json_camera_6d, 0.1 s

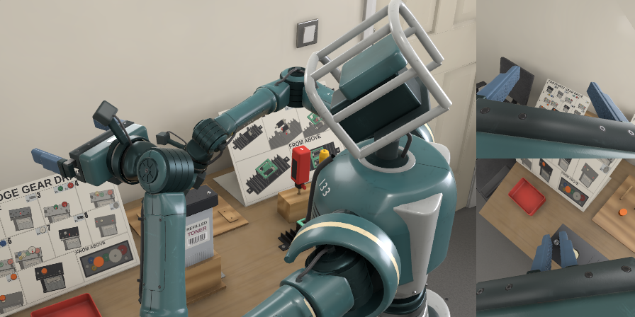R -169 97 1545, -51 70 49, 11 -52 85, 15. L -259 -31 1028, -77 -23 60, 63 -46 63, 110. Base. Camera 1184, 0 -86 -52
{"right": {"position": [-0.169, 0.097, 1.545], "rotation": [-0.850, -0.491, -0.189, 0.109, -0.517, 0.849], "gripper": 0.015}, "left": {"position": [-0.259, -0.031, 1.028], "rotation": [-0.132, -0.859, -0.495, 0.625, -0.460, 0.631], "gripper": 0.110}, "base": [0.000, 0.000, 0.000]}

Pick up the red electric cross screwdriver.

{"right": {"position": [-0.167, 0.091, 1.543], "rotation": [-0.850, -0.495, -0.183, 0.118, -0.516, 0.848], "gripper": 0.023}, "left": {"position": [-0.259, -0.031, 1.028], "rotation": [-0.132, -0.859, -0.495, 0.625, -0.460, 0.631], "gripper": 0.110}, "base": [0.000, 0.000, 0.000]}
